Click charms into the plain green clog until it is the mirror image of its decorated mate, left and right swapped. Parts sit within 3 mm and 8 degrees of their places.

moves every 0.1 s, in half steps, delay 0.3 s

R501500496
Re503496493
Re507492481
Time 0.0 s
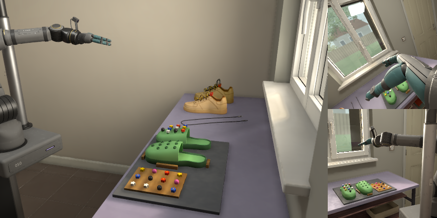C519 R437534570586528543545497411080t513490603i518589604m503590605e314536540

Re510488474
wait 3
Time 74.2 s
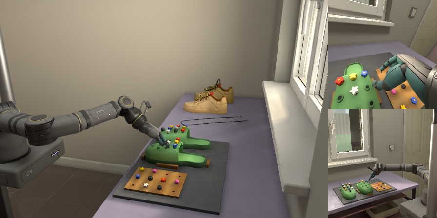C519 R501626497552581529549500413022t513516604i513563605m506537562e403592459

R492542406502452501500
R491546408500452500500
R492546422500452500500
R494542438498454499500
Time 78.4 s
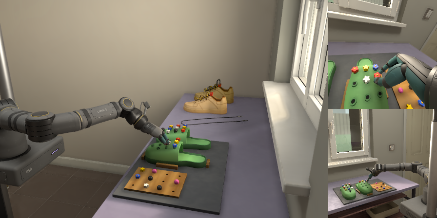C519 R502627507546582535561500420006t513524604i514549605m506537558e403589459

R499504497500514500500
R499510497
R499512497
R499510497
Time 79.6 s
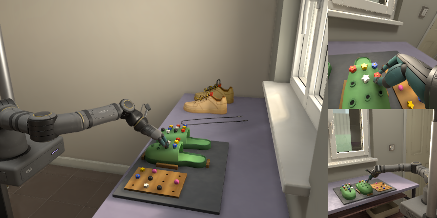C519 R502630506548582532556500417006t514524604i513549606m506537557e404590461

Rt500498500i500502500
R501498498t500497500i500503500
R500496500t500494500i500507499m500500501
R500486500t499491500i499512499m500500502
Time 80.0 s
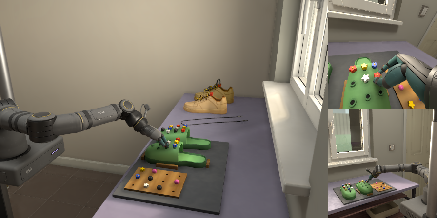C519 R502630506549581533556500417008t514523604i513551606m506537557e404590460

R495476507t499494500
R487474523t499498500i500507500
R478482539m499500503
R479498537
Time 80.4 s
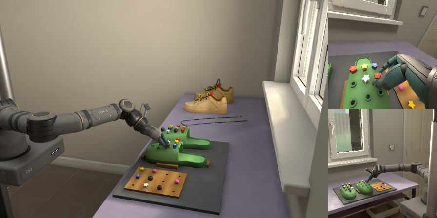C519 R502629507549581533556500417019t513516604i513559605m506537558e404590460

R486510525m500500503
R494524510e503514503
R499530504m500500501e502522501
R500536500e500524500
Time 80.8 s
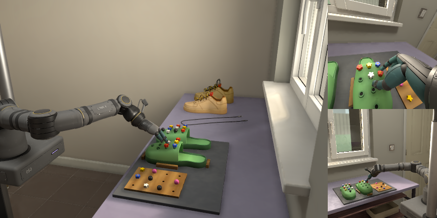C519 R499626512549581533556500417022t513516604i513563605m505537561e404588461

R502544501e502520501
hold
R503540503i496500501
hold
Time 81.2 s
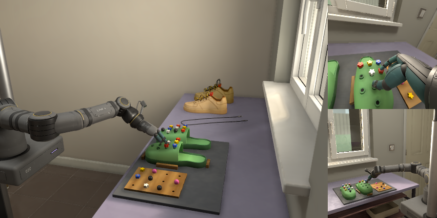C519 R499628512551580532555498417021t513516604i515563605m505537562e404590461

Ri494499501
hold
R505532504
R505504504i493499501
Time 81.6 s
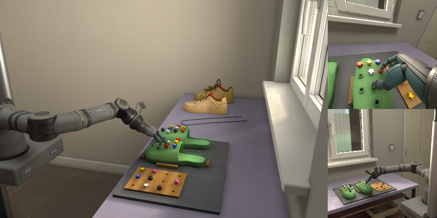C519 R498629512553579531555496417022t513516604i517563605m505537562e404590461

R504474501
R500464496503492508500
R491464484502484505500i496499500
R473482464501472503500i500500499e455498444
R461504446499464504500i501500499e435508425
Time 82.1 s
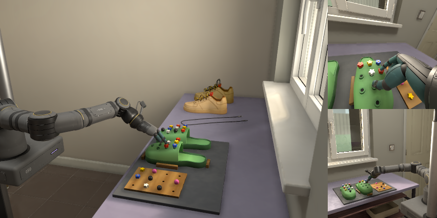C519 R499628513551580532556498417022t513516604i512563606m505537562e405589462

R451524434499460504500e421518417
R448534430497458503500e418520425
R450540431497458501500
R451544434497458501500
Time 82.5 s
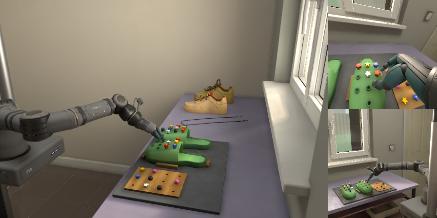C519 R495624508544581538566499425021t513516604i512563606m505537562e399587454

R453548434499458504500
R455552439499458504500
R461552446497458503500
R470546456497460503500
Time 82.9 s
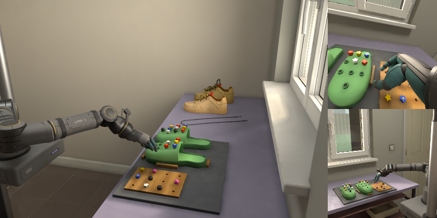C519 R487630497533582546582499443021t513516604i512563605m505537562e385591442

R481534471497468501500
R491522484499480502500
R496512494500490500500
hold
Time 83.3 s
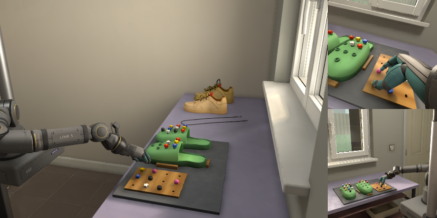C519 R479639488520584551593500464021t513516604i512563605m505537562e375592437

hold
hold
R504512512t500502500i501497500
R506522522t500505500i501495500
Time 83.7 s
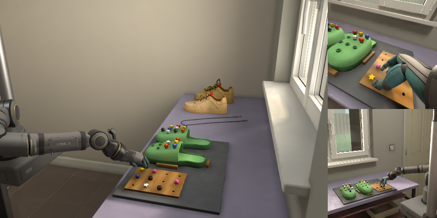C519 R478642486515584553596500473021t513516604i512563605m505537562e373592436

R508532524i500495500e517518507
R505532519t500504500i500495500e514522508
R505522510t500504500i500495500e510520506
R502510505t500504500i500495500
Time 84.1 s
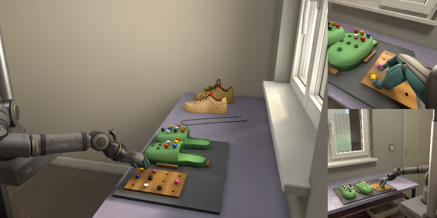C519 R479644488515584553596500473017t513518604i513560605m505537562e374593437

Rt500504500i500495500
Rt500504500i500495500
Rt499504500i500494500
Rt499505500i500494500
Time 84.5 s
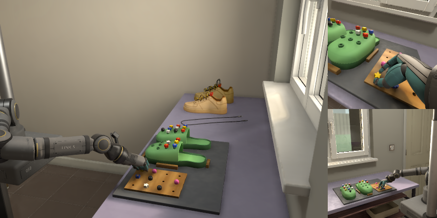C519 R479647490515584553596500473010t513523604i513555606m505537562e376596438

Rt499506500i500497500
R500498500t499507499i500500499
R500486500t500505498i501494498
R504468501t500508497i502489497m500500498
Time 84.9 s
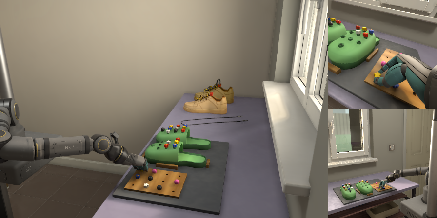C519 R479647490515584553596500473007t513524605i513550606m505537562e376596438

R511446511500506500500t501505498i502490497m500500497
R521430528500514500500t500504499i501493498
R536424546502520501500t501505499m500500497
R549426562503522499500i500496499e560474532
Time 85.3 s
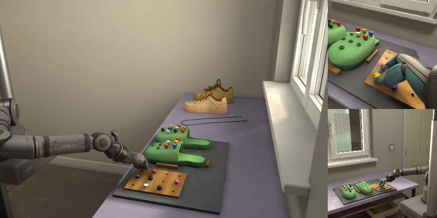C519 R479645490515584552596500473005t513526605i513549606m505537562e376595438

R558436572503524499500t501507499m500500498e571480543
R559452575501524498500e577490551
R551476563503522499500e562492546
R536496546503518499500e547500538
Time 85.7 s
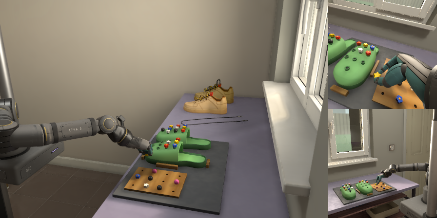C519 R485633498520583551593500463005t513525605i513549606m505537558e382589440

R520508525501512498500
R509508510501508498500
hold
hold
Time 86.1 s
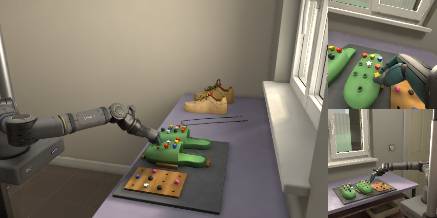C519 R494629508527583549588500452005t513526605i513550606m505537558e393588448

R498500499
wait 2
R501502498
R501504498
R501510498
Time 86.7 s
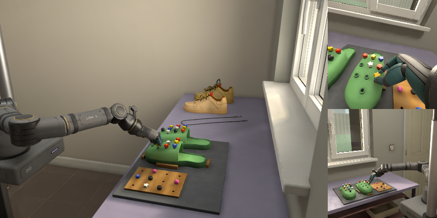C519 R494629509529583549586500450005t513526605i513550606m505537558e395588450

R499512497
R499510497
hold
R500502500
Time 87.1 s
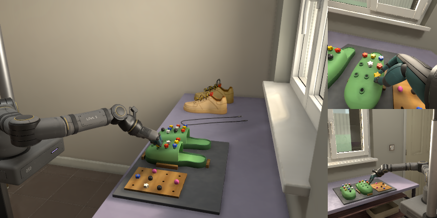C519 R494630509529583549586500450005t513526605i513550606m505537558e395588450

hold
hold
hold
R500500500503500499500t501504499i501495499
Rt500501500i500498500
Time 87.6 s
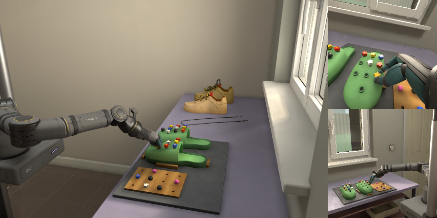C519 R494632508529583549586500450005t513526605i513550606m505537558e395589450

Rt500499500i500501500
R500500500503500499500t500499500
Rt500498500i500502500
R498496499t500497500i500503500
R498486499t500494499i499508499m500500501
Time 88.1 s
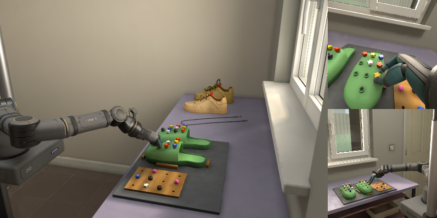C519 R494631508529582550586500450006t513525605i513551606m505537558e394589449

R493478502t500491499i500512499m500500502
R480476514
R466482526t500496500i500506500m500500502
R466496526m500500503
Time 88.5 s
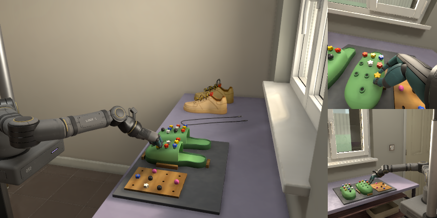C519 R494631509529581550586500450013t513521605i513555606m505537558e394589449

R478510517
R491524507
R497530501e501522498
R497536501
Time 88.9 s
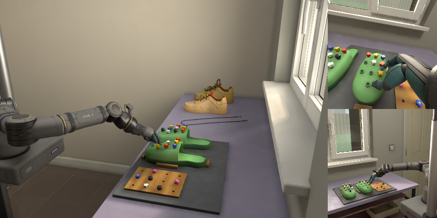C519 R489628512529581550586500450022t513515604i513563605m505537561e393587448

R499544502
R501542503
Ri497499500
hold
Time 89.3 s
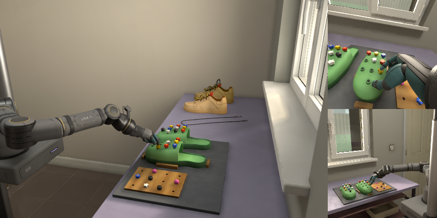C519 R489630512531581550586498449022t513515605i515564605m505537562e392589448

Ri495498500
hold
R502532505i494499501
R502504505
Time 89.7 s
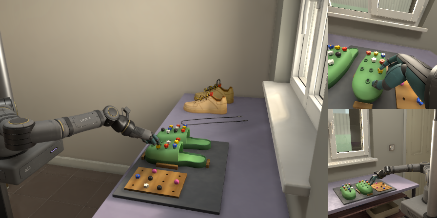C519 R489630512533580550586496449022t513515605i516563605m505537562e392590447

R500474504i494498501
R498466495501510509500i494498501
R490468481500520506500
R474488457500532504500i500499500
R462508438500540504500i501500499e472496478
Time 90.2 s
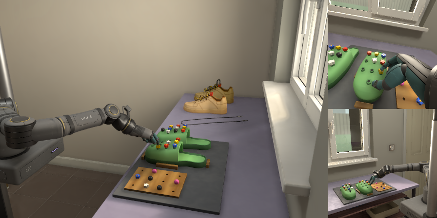C519 R489629512531581550586498449022t513515605i512563606m505537562e392589448

R455522422499546504500e465504474
R453528417499550504500e468508477
R453534417499550504500e471512480
R452536419499550502500
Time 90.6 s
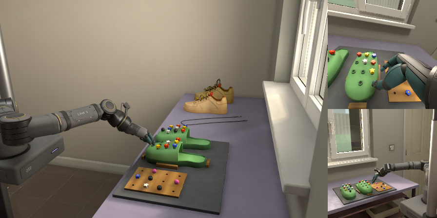C519 R485627505537582544576500435022t513515605i512562606m505537562e390586446

R453540422497550501500
R456544425497550503500
R463544436499550504500
R469542447499548504500
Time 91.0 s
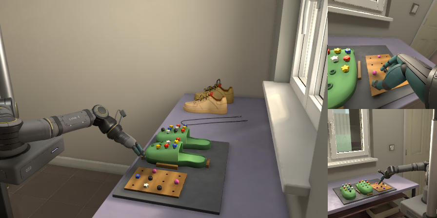C519 R477632491547583531554501416022t513515605i512563605m505537562e385588442

R479532466499536502500
R490522481497524501500
R496512494499512502500
hold
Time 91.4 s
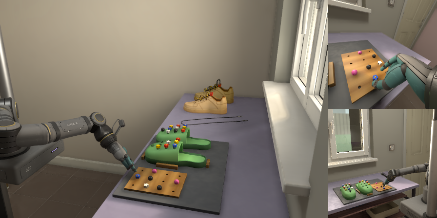C519 R471640479553584516528501404022t513515605i512563605m505537562e383590441

hold
hold
R513510501t499503500i500497500
R524522505t499505500i500495500
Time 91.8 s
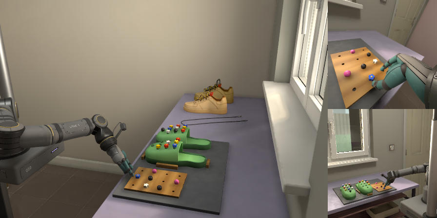C519 R470642478553584511520500402022t513515605i512563605m505537562e385591442

R528530506i500495500e522520515
R521532506t500505500i500494500e518522514
R510522502t500504500i500494500
Rt500505500i500494500
Rt500505500i500494500
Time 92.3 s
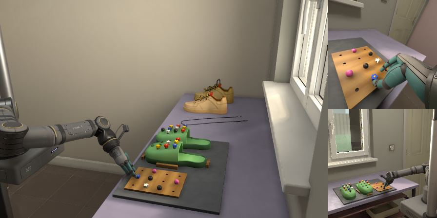C519 R473645479553584511520500402016t512519605i512559605m505537562e387592444

Rt500505500i501494500
Rt500505500i501494500
Rt500506500i500499500
Rt500504499i501495499
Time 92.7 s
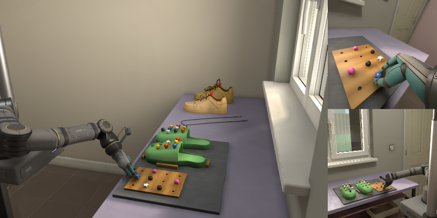C519 R475647479553584511520500402009t513523605i513553606m505537562e388594444

R502498501t500508498i501491497m500500498
R503486499t500508497i502489496m500500497
R503468503t500507498i501491497
R509448516500494500500t501504498i501495498m500500497
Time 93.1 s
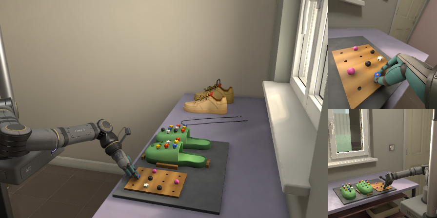C519 R474647479553584511520500402006t513526605i513551606m505537562e388594444

R519436533501488498500
R534430556501484498500m500500498
R543432571501482498500e541480533
R550438582501482498500e550486543
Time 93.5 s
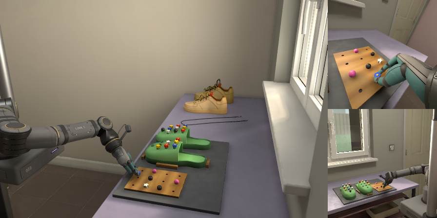C519 R475643480553584511521500402005t512525605i513549605m505537559e388592444

R554444588501480498500e551486550
R554452592501480498500e555484558
R556460593501480498500t501507499i501494499m500500499e553490562
R556474593501482498500t501508498i501493498m500500498
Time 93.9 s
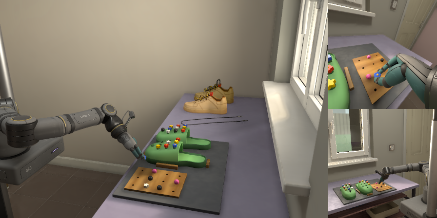C519 R481632490552584517530500405006t513525604i513550605m505537557e394588449

R552494587501482498500t501509498i501492498
R538514567501482498500i501491497m500500498
R524526542501484496500m500500498
R511526517m500500498
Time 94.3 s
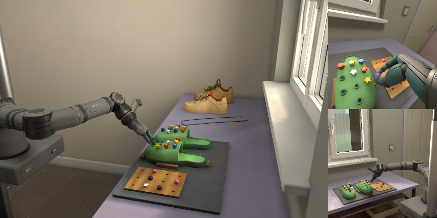C519 R490625506550583523541500409005t513526604i513550606m505537557e403586459

R505518504501494498500t500506498i501494498
Rt500504499i500496499m500500501
hold
Ri501496499m500500502
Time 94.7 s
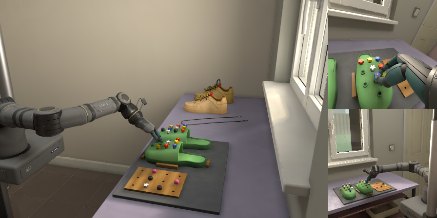C519 R496628516549583528549500413005t513526604i513549606m505537554e407587465

Rm500499502
hold
hold
R498502499
